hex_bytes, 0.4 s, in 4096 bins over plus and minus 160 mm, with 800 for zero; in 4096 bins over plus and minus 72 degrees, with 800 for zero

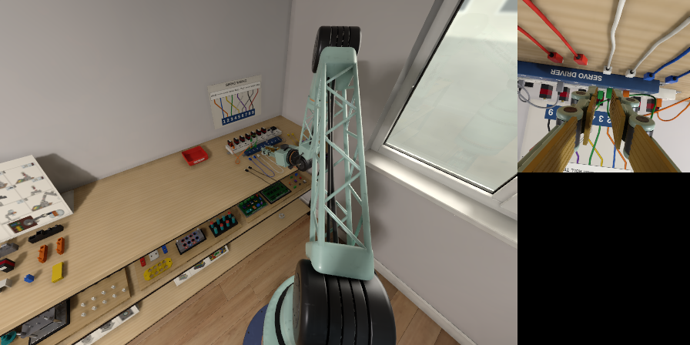R 49 695 968, -55 34 76, -81 0 -59, 20. Base. Camera 752, 0 68 73, 100 0 0

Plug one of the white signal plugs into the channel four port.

8397FB86F800800800E2E800800800
